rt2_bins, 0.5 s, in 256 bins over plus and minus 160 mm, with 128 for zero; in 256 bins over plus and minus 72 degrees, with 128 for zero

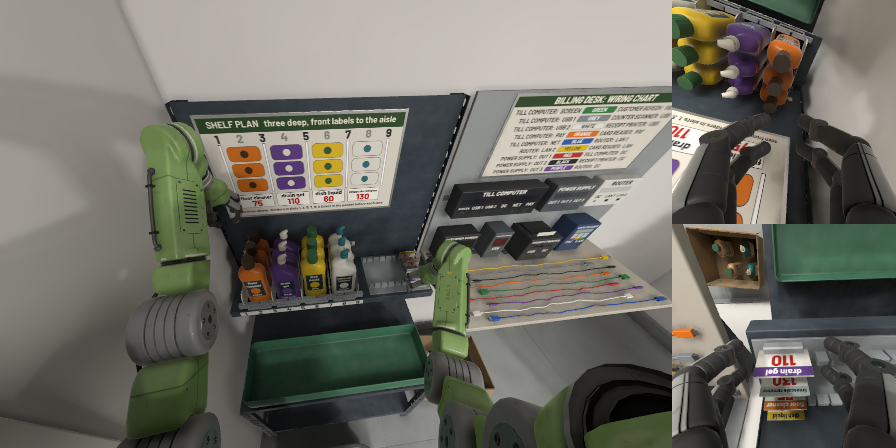R 577 -388 963, 29 0 -96, 0 100 0, 90, tips 18 -53 147, 18 53 147, -18 52 147, -18 -53 147. L 639 248 1295, 36 3 -93, -27 96 -7, 29, tips 19 23 147, 18 -23 147, -18 -23 147, -18 23 147. Base. Camera 119 -10 1691, 75 -8 -65, -11 -99 0

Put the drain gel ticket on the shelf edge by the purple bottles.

0 127 128 128 128 128 128 116 128 135 128 128 120 128 128 121 128 128 136 128 128 128 128 128 128 128 196 128 128 128 128 128 128 128 128 128 128 128 128 128 128 128
